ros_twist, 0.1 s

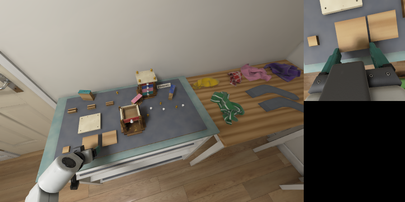R 741 436 65, 50 0 -86, 0 -100 0, 77. Base. Camera 514 176 681, 58 -15 -80, -26 -97 0

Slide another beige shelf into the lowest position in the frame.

twist: {linear: {x: -0.057, y: -0.245, z: 0.015}, angular: {x: 0.00, y: 0.00, z: 0.00}}
gripper: {position: 0.068}
cmd_vel: {linear: {x: 0.000, y: 0.000}, angular: {z: 0.00}}
